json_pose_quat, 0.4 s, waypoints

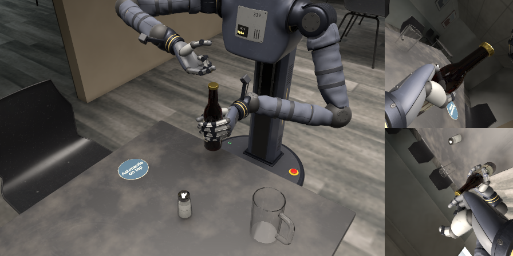R 486 87 353, -9 90 42, 32 43 -85, 36, tips 15 12 124, 15 82 126, 6 44 74, -10 40 66, -22 39 60. L 536 92 149, 77 -64 -1, -64 -77 -6, 15, tips 15 -28 122, 20 -63 123, 5 -52 123, -12 -56 119, -28 -74 109. Camera 1232 648 787, -61 -52 -59, -63 77 -3
{"right": {"position": [0.486, 0.087, 0.353], "rotation": [0.836, -0.522, -0.126, -0.112], "gripper": 0.036, "thumb": [0.015, 0.012, 0.124], "index": [0.015, 0.082, 0.126], "middle": [0.006, 0.044, 0.074], "ring": [-0.010, 0.040, 0.066], "little": [-0.022, 0.039, 0.060]}, "left": {"position": [0.536, 0.092, 0.149], "rotation": [0.218, 0.660, -0.261, 0.670], "gripper": 0.015, "thumb": [0.015, -0.028, 0.122], "index": [0.020, -0.063, 0.123], "middle": [0.005, -0.052, 0.123], "ring": [-0.012, -0.056, 0.119], "little": [-0.028, -0.074, 0.109]}}

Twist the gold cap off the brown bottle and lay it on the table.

{"right": {"position": [0.487, 0.082, 0.350], "rotation": [0.863, -0.498, 0.021, -0.080], "little": [-0.021, 0.039, 0.060]}, "left": {"position": [0.536, 0.094, 0.150], "rotation": [0.198, 0.668, -0.241, 0.676], "gripper": 0.000, "thumb": [0.017, -0.059, 0.110], "index": [0.020, -0.052, 0.120], "middle": [0.005, -0.049, 0.122], "ring": [-0.012, -0.054, 0.119], "little": [-0.028, -0.071, 0.109]}}
